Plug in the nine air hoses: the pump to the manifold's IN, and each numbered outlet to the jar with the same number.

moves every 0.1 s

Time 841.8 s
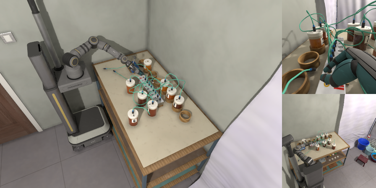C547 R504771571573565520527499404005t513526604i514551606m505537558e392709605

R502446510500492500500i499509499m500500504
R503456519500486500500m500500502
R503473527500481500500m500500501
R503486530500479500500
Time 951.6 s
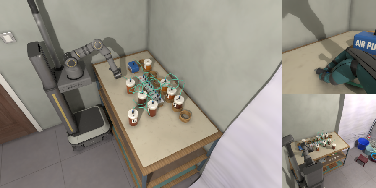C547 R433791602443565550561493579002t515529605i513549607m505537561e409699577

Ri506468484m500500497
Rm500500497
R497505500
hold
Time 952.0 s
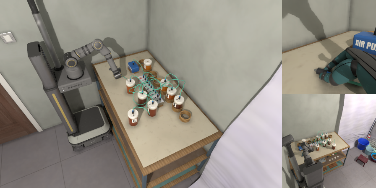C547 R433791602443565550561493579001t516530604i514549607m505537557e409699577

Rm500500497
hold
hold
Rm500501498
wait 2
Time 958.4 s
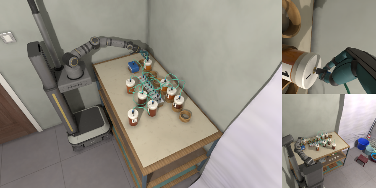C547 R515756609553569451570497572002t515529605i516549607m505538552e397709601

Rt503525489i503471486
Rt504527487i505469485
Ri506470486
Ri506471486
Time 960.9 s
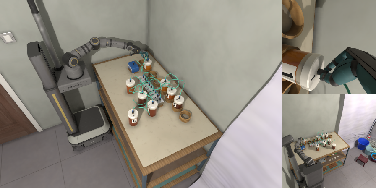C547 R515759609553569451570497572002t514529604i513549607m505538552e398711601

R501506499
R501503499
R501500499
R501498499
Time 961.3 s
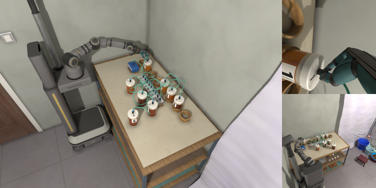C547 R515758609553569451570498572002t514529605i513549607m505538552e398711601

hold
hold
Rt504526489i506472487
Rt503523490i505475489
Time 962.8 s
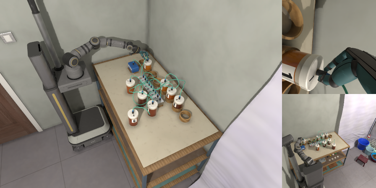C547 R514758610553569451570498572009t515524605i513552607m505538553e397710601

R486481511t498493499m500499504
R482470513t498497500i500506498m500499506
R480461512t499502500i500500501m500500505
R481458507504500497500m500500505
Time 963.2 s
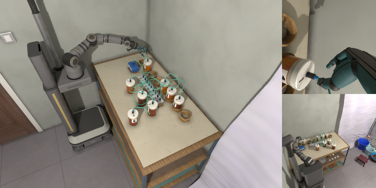C547 R508747615553569451570497572017t513519604i512560605m505536560e391705605

R485460501507500493500i500498501
R487463496510500490500
R488466495510500489500m500500501
R490470495509500491500
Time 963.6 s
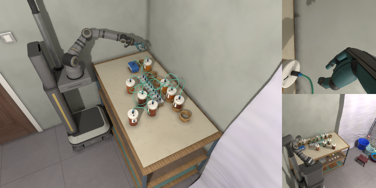C547 R504734614561568459568481571015t513520604i512559606m505536562e383691604

R492475496508500493500
R495484497505500496500
hold
hold
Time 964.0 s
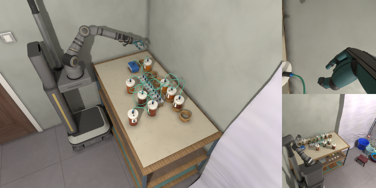C547 R502729614565567463567474570015t513520604i512559606m505536562e382680596

hold
R502500494499499501500t499498500i500502499
R503500487497498503500
R505499476494497506500i500502500e507495490
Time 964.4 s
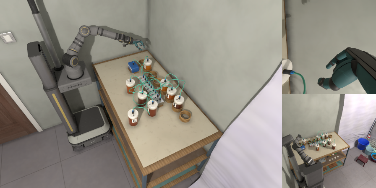C547 R503729611564567463566477571017t513519604i513560605m505536562e382679595

R507499467492495509500e509496488
R509499457489493511500t500499500e514496483
R510501449488492512500
R509506443490493511500
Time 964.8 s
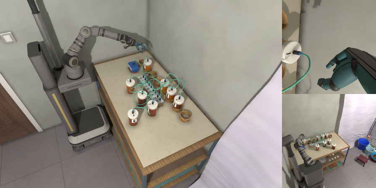C547 R505729597558570459562494578018t513518604i513561605m505536562e386678590

R507510440494495508500
R503517439500498503500
R500523441504500499500
R498528444508502497500
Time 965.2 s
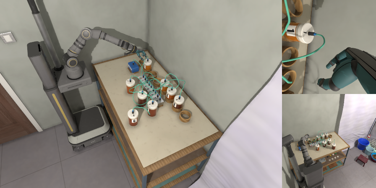C547 R506736576557572460560497580018t512518604i513561605m505536562e392675577

R497532447508503496500e512496463
R498534457508503496500
R500534469506502496500
R501528480504502497500
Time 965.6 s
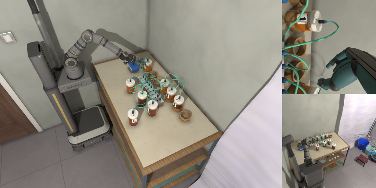C547 R506747562559573465562487577018t512518604i513561605m505536562e396675568

R501521488503501497500
R500512493
hold
R501501500
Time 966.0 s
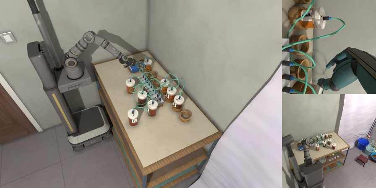C547 R506752560560572466563484576018t512518604i513561605m505536562e399678569

hold
hold
hold
hold
R501501500500504502500i500498500
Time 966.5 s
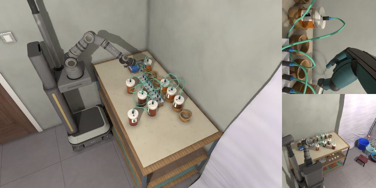C547 R506752560560572466563484576018t512518604i513561605m505536562e399678569

R501501500501509504500t501507499i501492498m500500499
R502502500502514506500t500502500i500497500m499500500
R503503500504518507500t501505499i501494499
R504504500504520508500t501513497i502487497m500500498
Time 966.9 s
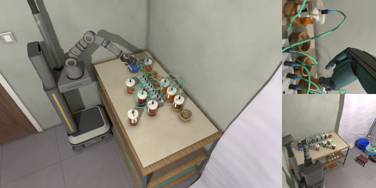C547 R507753560548577459576487564011t513522604i513556605m505536562e399678569

R504504500505520508500t500501500i500498500m500500501
R504503499505520508500t501509498i501492498m500500499
R504502499506520507500t499493502i498508502m500500502
R504503499506520507500
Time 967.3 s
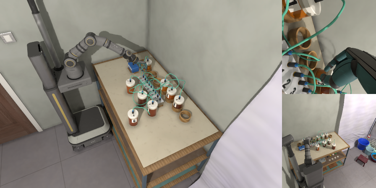C547 R507754560530584454590491543005t513527603i514551604m505536562e401679563

R503504499506520506500
R503504499507520506500
R503505499507520505500
R504510498507520505500i500501500
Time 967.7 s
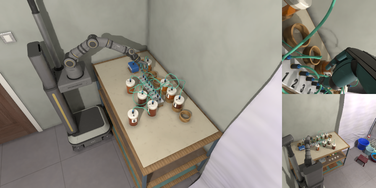C547 R508756559513589456598495519012t513522604i513556605m505536563e405683562

R506517495507519504500
R508525493506515503500
R510529492504510502500t500501500
R511531491502505501500t501508498i501493498m500500499
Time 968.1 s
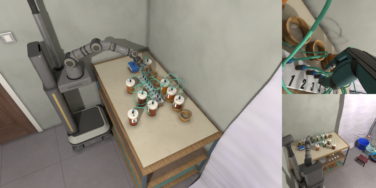C547 R510765557502592461600499502012t513522604i513557605m505536563e410692563

R511529491t500502500i500498500
R509525490t501508498i501492498
R507520491t501515495i502486495m500500497
R504514492t499498501i499502501m500500501
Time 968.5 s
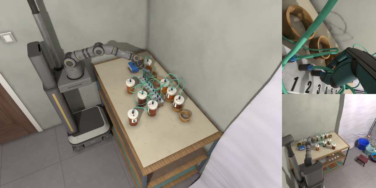C547 R513773554501592461600499501000t514533602i514545602m505536561e414700562

R502509495t499494502i499507502m500500501
R501504497t499490503i498512504
Rt500494501i499505501
R500500499t500498500
Ri500499500
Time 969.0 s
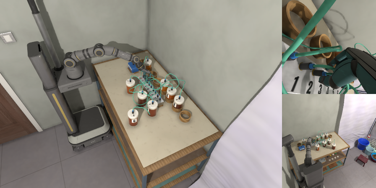C547 R514775553502592461600499501010t513523604i513556606m505536562e414702561

hold
Rt500503500i500496500
Rt500505500i501493500
hold
Rt500504500i501493500
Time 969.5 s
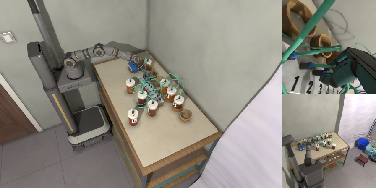C547 R514775553502592461600499501003t513527604i513550606m505536562e414702561

Rt500504500i501493499
Rt500504500i500498499
Rt500501500i500496499
Rt500506498i501490497m500500499
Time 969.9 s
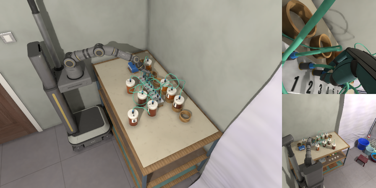C547 R514775553502592461600499501000t513529605i513548606m505536562e414702561

Rt501508497i502488496m500500497
Rt501510497i502487496
Rt501511496i502487495m500500497
Rt501508498i502490497m500500497
Rt501507498i502491497
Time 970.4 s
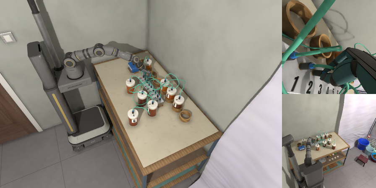C547 R514775553502592461600499501000t513529604i514546606m505537558e414702561

Rt500506498m500500497
R499502499t500508498i501490497
R500503500t500510497i501488496m500500497
R500504500t501511496i502487495
R500505500t501513496i503485494
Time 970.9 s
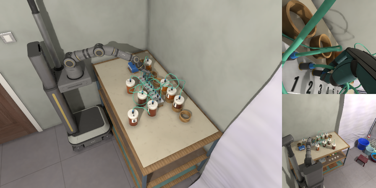C547 R514775553502592461600498501000t513529605i514545606m505537555e414702561

Rt502515495i503484493m500501498
Ri502483493
R499502499t501511497i500488496m500501499
Rt501512496i501487495
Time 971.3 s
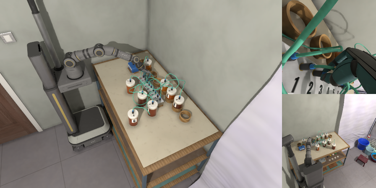C547 R514775553502592461600498501000t512529605i514545606m505538553e414702562

Rt502513496i502486495m500500501
Rt502515495i502484494
Rt503516495i503483493
hold
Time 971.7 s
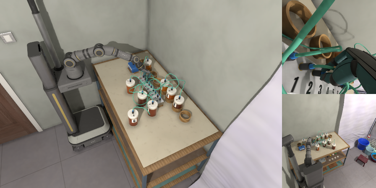C547 R514775553502592461600498501000t513529605i519543606m505538554e414702562

hold
hold
R499501498m500500499
Rt503511496i501490496m500500501
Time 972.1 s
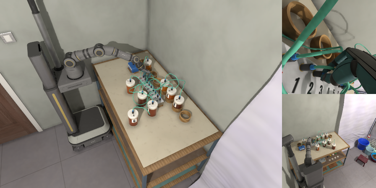C547 R514775554502592461600498501000t511529605i515544606m505538554e414702562

R499500498t502501499i499502499m500500505
Rt501494500i498511500m500501506
Rt501493500i498512499m500499507
R500499498t501499500i499505499m500498504
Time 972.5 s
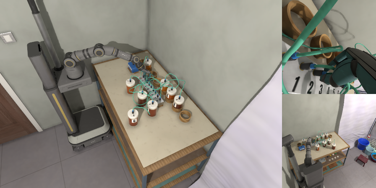C547 R514775553502592461600499501007t512526605i513552606m505538559e414702562

R500496501t500497500i499505500m500499503
R499492503t501497500i500503500
R497487507t500496500
R495481509
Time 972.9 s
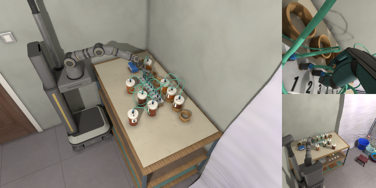C547 R513773554502592461600499501012t513523605i513556605m505537562e414701562

R492475510
R490471509
R489468509
R490466508
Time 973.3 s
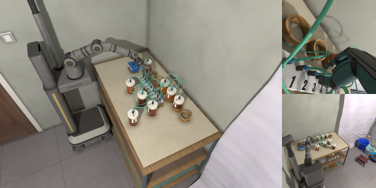C547 R510764557502592461600498501013t513521605i513557605m505537562e410693563

R492467507
R494469506
R495474506
R496479505e495490496
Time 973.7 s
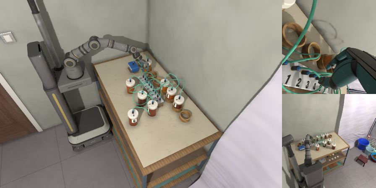C547 R508753560502592461600498501013t513521605i513557605m505537562e407686563

R497488503
R499494500
hold
hold
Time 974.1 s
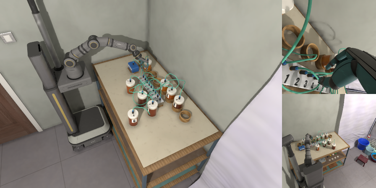C547 R507750561502592461600499501013t513521605i513557605m505537562e406685562

hold
R497490500499497501500t500497500i500503500
R493479500498493503500t500492500i500508500
R486464500496488504500t500486500i500514500
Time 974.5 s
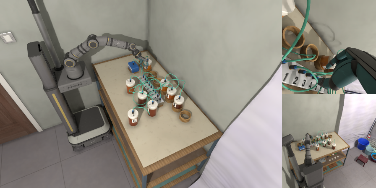C547 R506746561502592460600501506019t512517605i513562605m505537562e405683562

R479457500494484505500t500483500i499517500
R470455498493482506500t500481500i500518500
R463459497493480506500t500481499i500518499
R458463496493480506500t500485498i500514498
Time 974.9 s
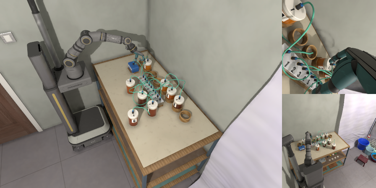C547 R496731560506588453596508527053t512495605i513585605m505537562e395672557

R457466496493480505500
R460470496493483505500i500502499
R467475496494485504500
R475482497495489503500
